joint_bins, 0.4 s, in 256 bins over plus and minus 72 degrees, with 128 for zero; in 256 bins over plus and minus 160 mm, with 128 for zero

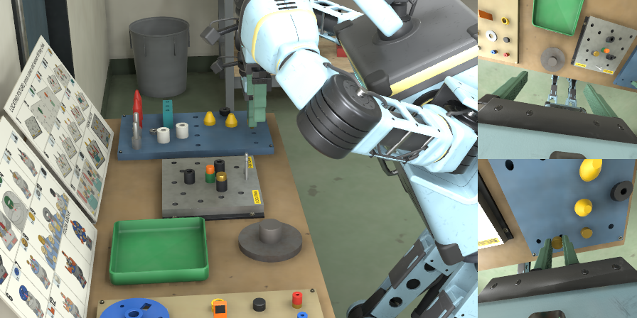R joints 116 67 -87 135 -88 92 -113, 362 -277 41, 1 0 -100, 0 -100 0, 20. L joints 143 38 -78 106 -59 110 -104, 400 163 281, 0 0 -100, 0 -100 0, 110. Torso joints 417. Base. Camera 541 1476 855, -7 -88 -46, -100 9 0

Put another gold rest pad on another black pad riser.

134 100 126 110 131 129 138 1 128 128 128 128 128 128 128 255 128 128 128 128
